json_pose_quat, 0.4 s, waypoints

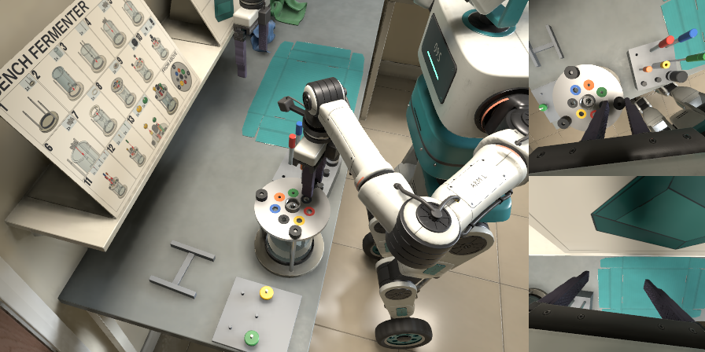R 549 -240 233, 0 0 -100, -39 -92 0, 128. L 400 176 195, -1 -1 -100, -50 -87 1, 37. Base. Camera 501 790 973, 1 -63 -77, -100 -2 0
{"right": {"position": [0.549, -0.240, 0.233], "rotation": [0.002, -0.980, 0.199, -0.001], "gripper": 0.128}, "left": {"position": [0.400, 0.176, 0.195], "rotation": [0.004, 0.967, -0.256, -0.003], "gripper": 0.037}, "base": [0.000, 0.000, 0.000]}

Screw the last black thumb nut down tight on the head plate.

{"right": {"position": [0.550, -0.240, 0.232], "rotation": [0.002, -0.980, 0.199, 0.000]}, "left": {"position": [0.405, 0.178, 0.195], "rotation": [0.002, 0.982, 0.191, 0.001], "gripper": 0.036}}
